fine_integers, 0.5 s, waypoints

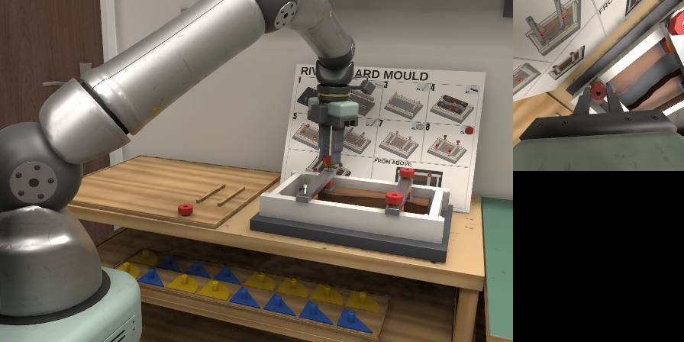R 636 -229 108, 0 0 -100, -61 -79 0, 28. Base. Camera -430 -472 375, 90 35 -27, 36 -93 2
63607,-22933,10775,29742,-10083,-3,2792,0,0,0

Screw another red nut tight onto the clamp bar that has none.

63607,-22933,10175,29166,-11624,4,106,-2,-58,0
